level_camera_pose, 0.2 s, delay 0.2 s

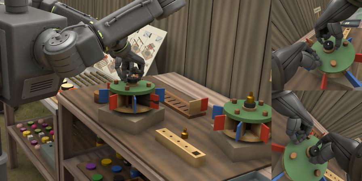R 5 531 1499, 0 100 0, 86 0 51, 28, tips 13 11 105, 13 67 106, 6 36 62, -8 34 55, -18 32 50. L -24 551 1554, 1 91 -42, -100 1 -1, 0, tips 16 -32 103, 14 -46 103, 6 -37 60, -8 -34 54, -18 -33 48. Base. Camera 705, 1 36 93, 100 -3 0
R501633625500600500586500551028t500500500i500500500m500500500r500500500l500500500 L494638638501591458400501499000t500500500i500500500m500500500r500500500l500500500 B500500500

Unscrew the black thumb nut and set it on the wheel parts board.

R501633625500600499586501551020t500505500i500495500 L494640638501591458400500499006t497506502i499493502
